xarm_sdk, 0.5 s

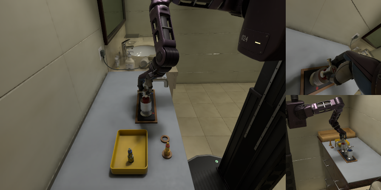R 457 -91 968, 0 0 -100, 63 -78 0, 17, tips 13 24 104, 20 53 105, 6 53 105, -8 35 47, -18 35 43. Base. Camera 504 477 1321, -5 -84 -54, -100 8 -3
arm.set_servo_cartesian([457.3, -91.3, 967.7, 179.9, -0.1, 39.1])
arm.set_gripper_position(175)
arm.move_thumb(13.0, 23.8, 104.2)
arm.move_index(20.3, 52.9, 105.2)
arm.move_middle(5.5, 53.0, 105.0)
arm.move_ring(-8.0, 34.9, 47.4)
arm.move_little(-18.3, 35.0, 42.7)
base.move(0.0, 0.0, 0.0)

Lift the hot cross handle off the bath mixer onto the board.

arm.set_servo_cartesian([491.1, -124.2, 975.9, 180.1, -0.1, 39.1])
arm.set_gripper_position(21)
arm.move_thumb(15.0, 36.7, 100.2)
arm.move_index(18.3, 45.8, 103.2)
arm.move_middle(4.4, 46.4, 102.9)
arm.move_ring(-8.7, 36.6, 46.8)
arm.move_little(-18.1, 35.0, 42.6)
